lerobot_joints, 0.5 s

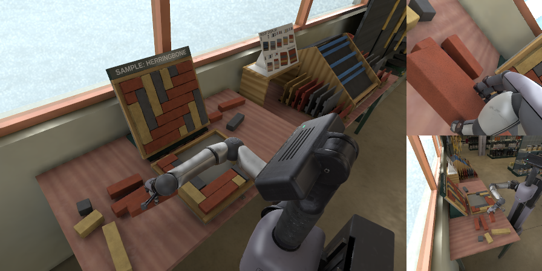R joints 87 30 92 106 -129 -95 94, 522 -23 907, 0 0 -100, 94 -35 0, 43, tips 13 11 105, 17 67 105, 3 67 106, -10 67 103. Torso joints 716. Base. Camera 100 357 1720, 37 -65 -66, -84 -54 6
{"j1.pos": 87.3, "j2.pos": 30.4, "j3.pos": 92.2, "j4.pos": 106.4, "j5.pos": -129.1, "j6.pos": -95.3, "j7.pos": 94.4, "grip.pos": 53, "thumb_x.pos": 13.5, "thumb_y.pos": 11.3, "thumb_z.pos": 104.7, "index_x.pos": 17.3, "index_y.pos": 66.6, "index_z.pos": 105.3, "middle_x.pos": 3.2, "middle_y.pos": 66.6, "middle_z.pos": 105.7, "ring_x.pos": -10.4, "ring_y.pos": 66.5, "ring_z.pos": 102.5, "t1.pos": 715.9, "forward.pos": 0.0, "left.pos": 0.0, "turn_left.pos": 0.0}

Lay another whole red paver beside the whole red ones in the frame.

{"j1.pos": 86.9, "j2.pos": 43.7, "j3.pos": 94.6, "j4.pos": 116.8, "j5.pos": -128.1, "j6.pos": -94.2, "j7.pos": 90.1, "grip.pos": 35, "thumb_x.pos": 12.5, "thumb_y.pos": 41.3, "thumb_z.pos": 96.7, "index_x.pos": 17.6, "index_y.pos": 49.4, "index_z.pos": 102.1, "middle_x.pos": 3.5, "middle_y.pos": 55.9, "middle_z.pos": 103.1, "ring_x.pos": -9.9, "ring_y.pos": 61.7, "ring_z.pos": 102.0, "t1.pos": 718.0, "forward.pos": 0.2, "left.pos": 0.1, "turn_left.pos": 0.0}
